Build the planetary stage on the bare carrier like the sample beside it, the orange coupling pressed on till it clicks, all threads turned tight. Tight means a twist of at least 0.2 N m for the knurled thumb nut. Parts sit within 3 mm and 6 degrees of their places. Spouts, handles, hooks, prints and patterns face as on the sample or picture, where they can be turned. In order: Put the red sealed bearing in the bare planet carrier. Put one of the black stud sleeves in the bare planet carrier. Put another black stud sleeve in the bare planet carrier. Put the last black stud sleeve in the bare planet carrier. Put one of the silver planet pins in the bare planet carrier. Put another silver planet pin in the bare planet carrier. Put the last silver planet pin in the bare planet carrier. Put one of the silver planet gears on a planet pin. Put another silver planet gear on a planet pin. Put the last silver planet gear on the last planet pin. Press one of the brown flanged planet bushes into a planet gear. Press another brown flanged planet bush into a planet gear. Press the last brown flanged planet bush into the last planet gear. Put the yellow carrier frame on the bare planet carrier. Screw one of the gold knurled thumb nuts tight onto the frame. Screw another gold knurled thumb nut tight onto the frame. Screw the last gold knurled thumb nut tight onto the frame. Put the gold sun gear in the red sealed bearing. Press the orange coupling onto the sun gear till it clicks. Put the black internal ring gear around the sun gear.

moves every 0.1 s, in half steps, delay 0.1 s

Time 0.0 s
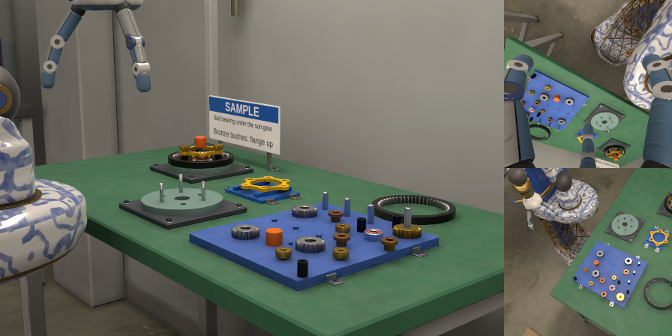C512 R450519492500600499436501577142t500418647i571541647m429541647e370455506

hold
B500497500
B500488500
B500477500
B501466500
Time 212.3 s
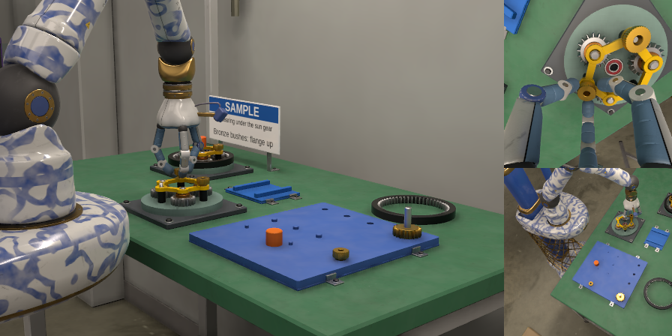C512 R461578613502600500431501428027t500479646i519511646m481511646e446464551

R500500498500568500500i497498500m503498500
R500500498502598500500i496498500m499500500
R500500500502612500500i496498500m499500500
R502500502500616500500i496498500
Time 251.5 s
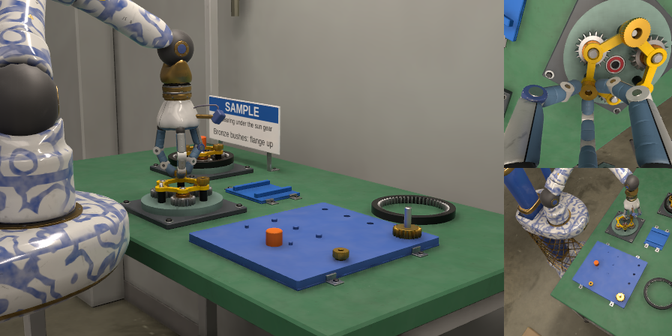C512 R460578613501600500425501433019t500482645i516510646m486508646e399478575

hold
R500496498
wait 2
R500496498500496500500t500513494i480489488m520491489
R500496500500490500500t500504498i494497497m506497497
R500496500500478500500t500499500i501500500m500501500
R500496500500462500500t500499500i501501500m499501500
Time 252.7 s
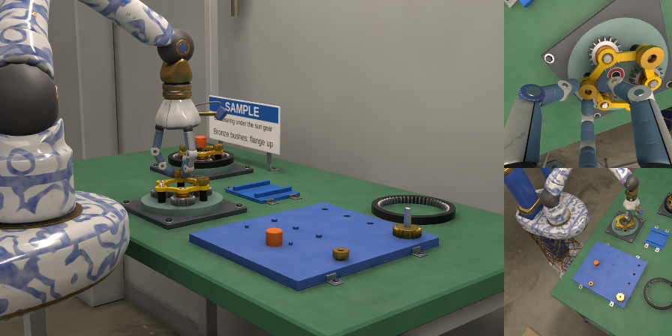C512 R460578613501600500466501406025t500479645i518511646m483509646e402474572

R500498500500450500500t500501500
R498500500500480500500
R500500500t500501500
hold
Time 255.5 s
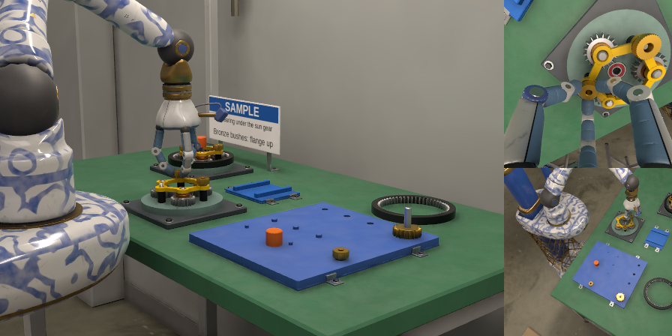C512 R460578613501600500442501419019t500483645i517509645m486508645e401476574

R500498498500520500500
R500498498500518500500
R500498498500518500500i474487484
R500498498500520500500
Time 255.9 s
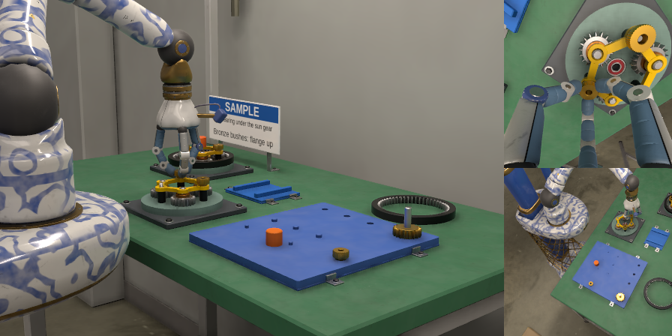C512 R460578613501600500431501427019t500483645i517509645m486508645e400477574

R500498498500516500500
hold
hold
R498498498500496500500t500514493i480490489m519490489
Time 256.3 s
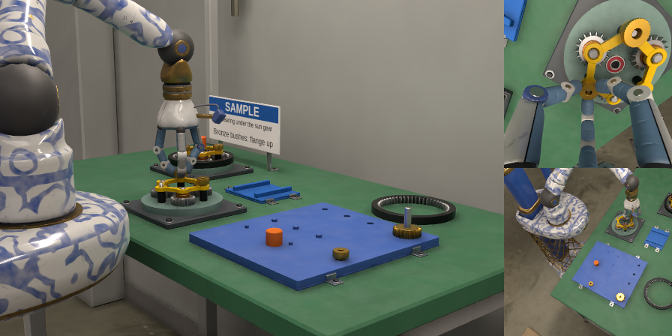C512 R461578613501600500425501434019t500483645i516510645m485508645e399478575

R498498498500488500500t500505498i493496497m507496497
R498498498500476500500t500499500i501500500m500501500
R498498498500462500500t500499500i501501500m499501500
R500498498500442500500t500499500i501501500m499502500
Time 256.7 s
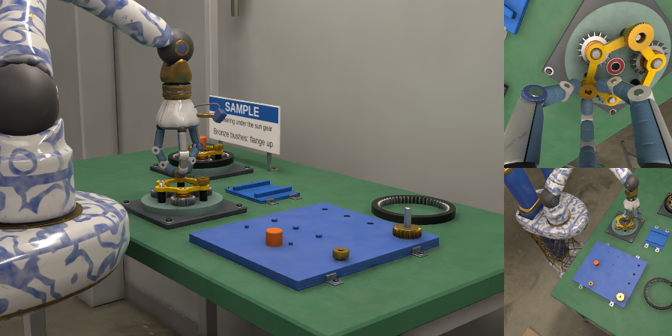C512 R460578613501600500434501425023t500480646i518510646m484508646e399477574

R500500498500424500500t500500499e515486490
R500500498498416500500m500501499
R498500500498420500500
R500498500500450500500i500499500
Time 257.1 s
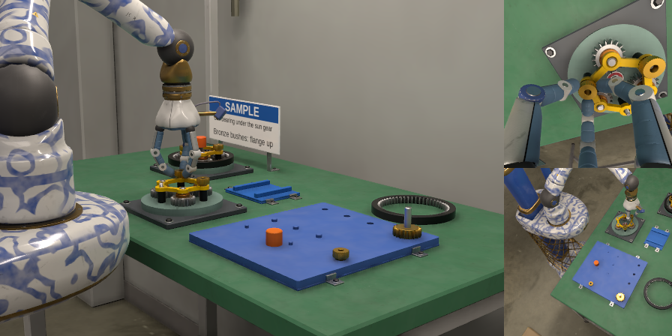C512 R460578613501600500481500402025t500479645i518511646m483509645e403474572

R500498500500480500500
hold
hold
Rt500500502i502501501m499501502
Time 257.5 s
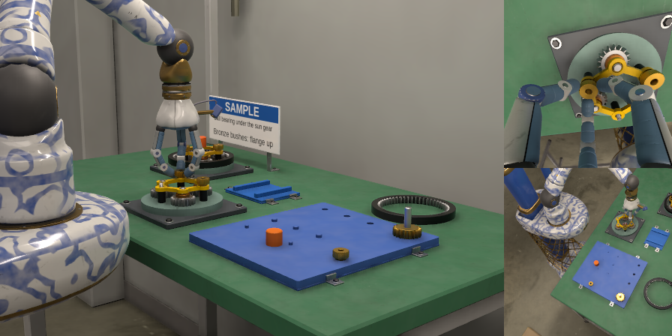C512 R460578613501600500497500400025t500479645i519511646m483509645e404473571

Rt500502502m501500502
Rt500503501m502499501
Rt500505500m504498500
Rt500500499m505498500
Rt500502499i499500500m501500500
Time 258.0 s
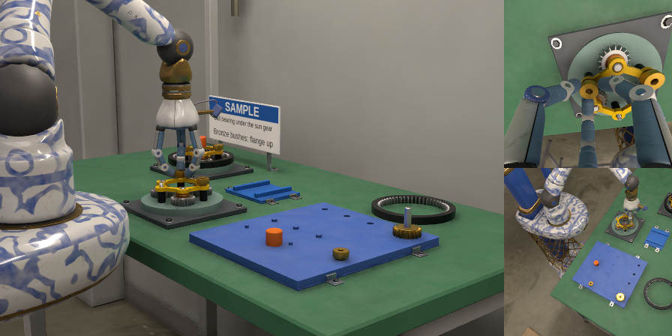C512 R460578613501600500496500400024t500481647i520512647m485509647e404473571

Rt500510495i489493495m510494494
Rt500518492i481489490m518489488
R502500498500502500500t500516493i484490491m517490490
R502498498502514500500t500517492i482489490m519489488
R502498498502526500500t500519491i479487488m521488487
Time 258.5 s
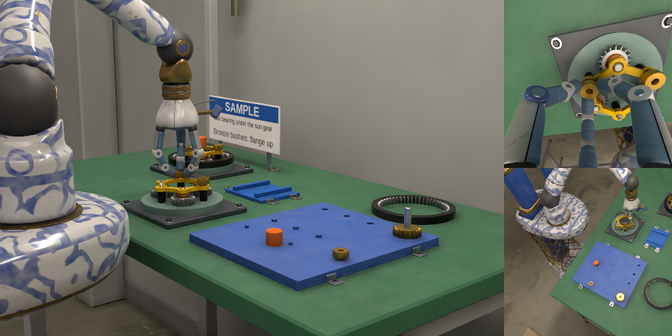C512 R460578613501600500496500400020t500483646i518511646m486508646e404473571

R502498498500532500500t500521489i477486486m523486484
R500498498500530500500t500523487i475485483m526485481
R502498498500528500500
R502498496500526500500i475484483
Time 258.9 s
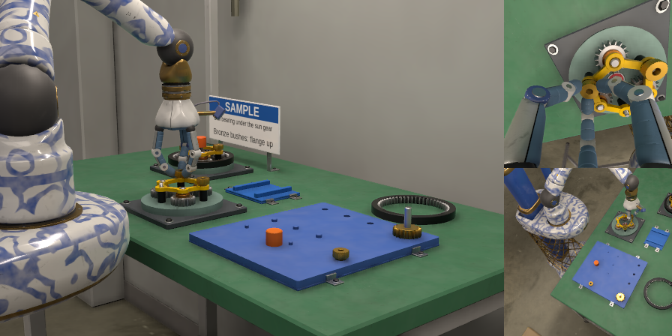C512 R460578613501600501477501403019t500483646i517511646m486507646e403474572

R502498496500524500500
R502498496500522500500
R502498496500522500500
R501498496498520500500
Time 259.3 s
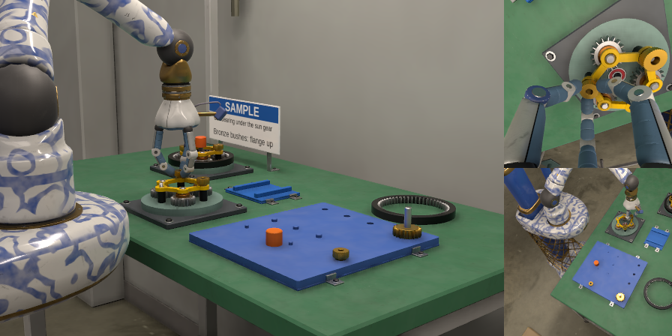C512 R460578613501600501461501408019t500483646i517511645m486507646e402474572

R501498496498520500500
R502498496500520500500
R502498496500520500500
R500498496500520500500
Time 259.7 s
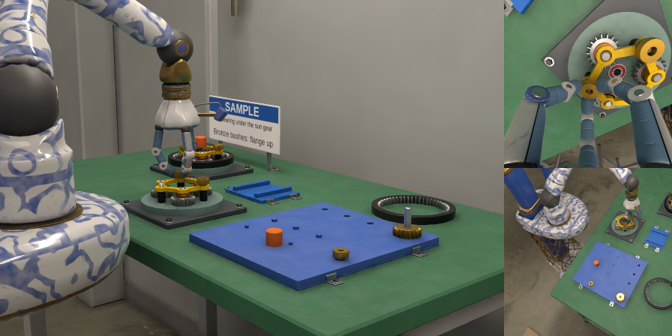C512 R460578613501600501447501415019t500483646i517511645m486507646e401476573

R500498496500520500500i476483484m526487482
R501498496500520500500
R500498496500520500500
R500498496500520500500
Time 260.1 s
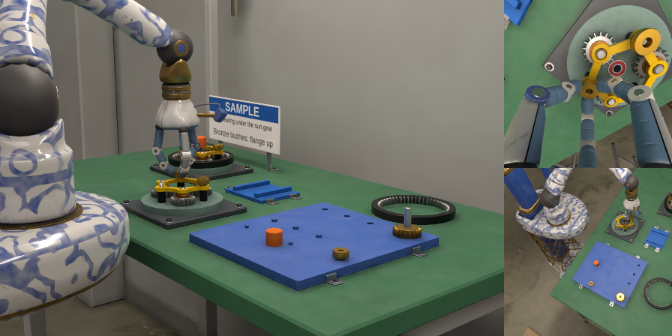C512 R460578613502600501437502422019t500483646i518510645m487507646e400476573

R503498494500522502500
R501498494500520502500
R501498494498512500500
hold
